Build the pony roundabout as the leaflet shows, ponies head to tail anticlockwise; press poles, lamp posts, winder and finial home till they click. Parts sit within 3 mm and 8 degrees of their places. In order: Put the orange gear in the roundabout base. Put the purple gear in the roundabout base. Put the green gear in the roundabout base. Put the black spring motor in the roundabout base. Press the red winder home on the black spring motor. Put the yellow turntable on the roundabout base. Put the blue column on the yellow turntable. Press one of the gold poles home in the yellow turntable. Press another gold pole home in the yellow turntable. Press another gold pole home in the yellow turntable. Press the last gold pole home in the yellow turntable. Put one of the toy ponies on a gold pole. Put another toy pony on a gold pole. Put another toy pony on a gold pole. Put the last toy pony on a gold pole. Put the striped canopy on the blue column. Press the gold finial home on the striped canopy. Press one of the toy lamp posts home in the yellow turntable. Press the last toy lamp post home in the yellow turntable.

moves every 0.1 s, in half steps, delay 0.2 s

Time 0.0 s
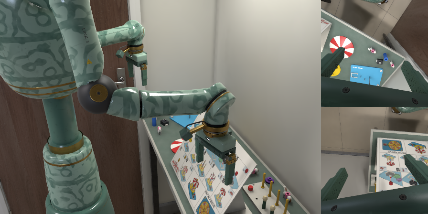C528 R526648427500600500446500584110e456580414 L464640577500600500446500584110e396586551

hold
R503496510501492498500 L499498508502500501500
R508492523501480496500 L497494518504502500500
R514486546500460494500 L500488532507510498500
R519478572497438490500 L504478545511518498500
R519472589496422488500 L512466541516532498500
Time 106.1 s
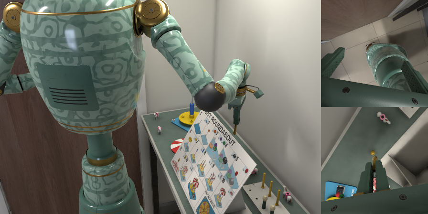C528 R562669531504600498461499408006e528609466 L391677589507598521595500468110e325625540

R446504608500496500500e535526585
R446506608501496497500e522530593
R444508607501498497500e508534599
R444510607499498498500e493538605
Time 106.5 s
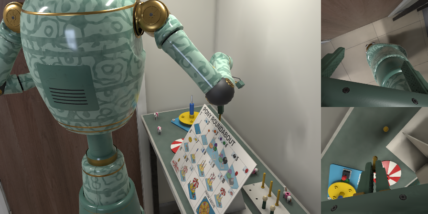C528 R550670555504600497463499407006e538612482 L391677589507598521595500468110e325625540

R446516608498496496500e479542607
R446520606500496496500e465540606
R447528604501494497500e455534602
R448536601501492497500
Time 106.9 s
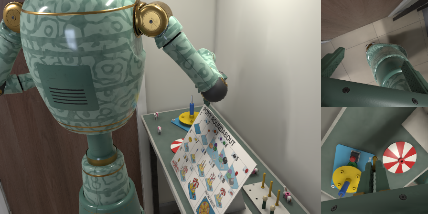C528 R538673578507600496465498406006e537621505 L391677589507598521595501468110e325625540

R453548594500490496500
R459558583501490497500
R473562558502492499500
R485556530
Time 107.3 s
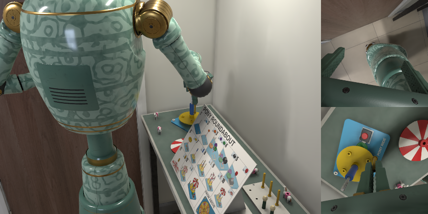C528 R527683600509599495471498404006e527626528 L391677589507598521595500468110e325625540

R496538511502498499500
R501520502
R500510500
hold
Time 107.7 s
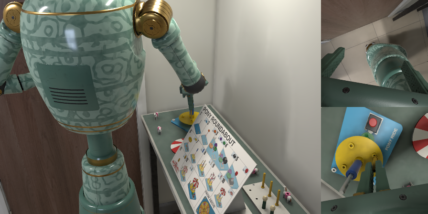C528 R525693606510599496474499403006e521627537 L391677589507598521595500468110e325625540

hold
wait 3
R501498497
hold
hold
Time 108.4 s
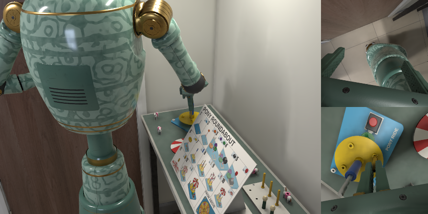C528 R525693606510599497474499403006e521627537 L391677589507598521595500468110e325625540

hold
R500502500
R502504499502500499500
R502508499
R502510499
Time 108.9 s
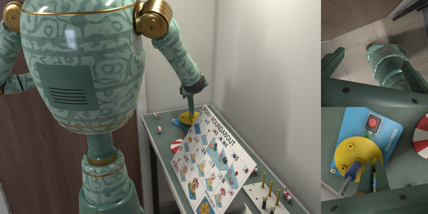C528 R525693606510599496474499403006e521627536 L391677589507598521595500468110e325625540

R500510500
R500510500
R499510498503500501500
R500512496
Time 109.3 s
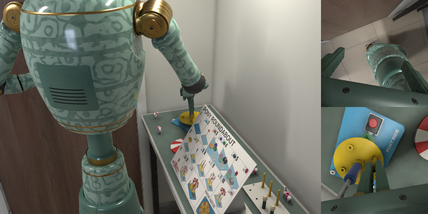C528 R525696606510599497474500403006e521627536 L391677589507598521595500468110e325625540

R501512497504500498500
R500514496504500498500
R500516496
R500520496501500502500
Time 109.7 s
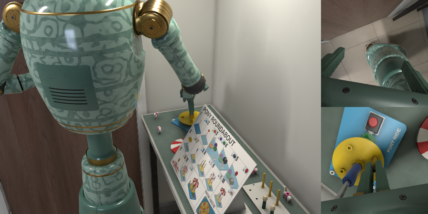C528 R525697606510599500474503403006e521627535 L391677589507598521595500468110e325625540

R502522495501500502500
hold
hold
hold
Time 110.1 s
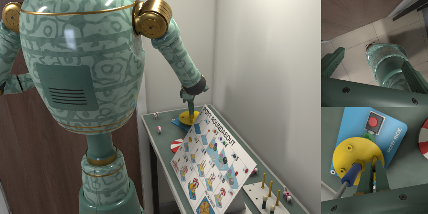C528 R525697606510599503474505404006e522627534 L391677588507598521595500468110e325625540

R501514497496500500500
R502508499494500501500
R502502499492500501500
R503496501494500501510
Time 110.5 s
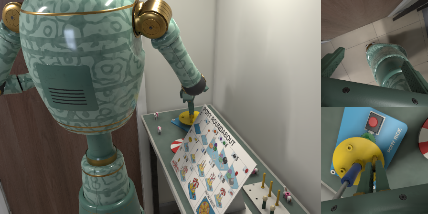C528 R525697606511599502474505404006e522627534 L391677588507598521595500468110e325625540

R502496499496500500508
hold
hold
hold
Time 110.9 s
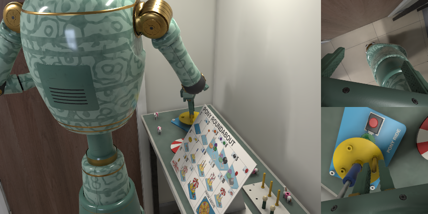C528 R525697606510599498474501403015e521627536 L391677589507598521595500468110e325625540

hold
R498494501
R498484501
R496464502
R497446497
